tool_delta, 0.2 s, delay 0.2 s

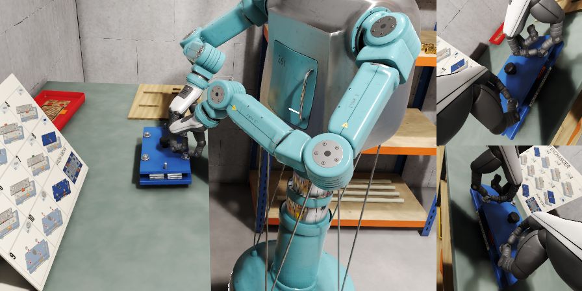R -72 573 1089, 0 100 0, -74 0 -68, 2, tips 18 34 106, 18 58 108, 7 44 64. L -58 574 964, 0 100 0, 95 0 -31, 2, tips 18 -34 106, 18 -58 108, 6 -45 64. Base. Camera 635, 2 49 87, 100 -5 0

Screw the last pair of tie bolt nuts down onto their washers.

R501498501500500556498t501504498i501496498m500500501 L501499501500500556498t500498499i501504498m500500500 B500500500
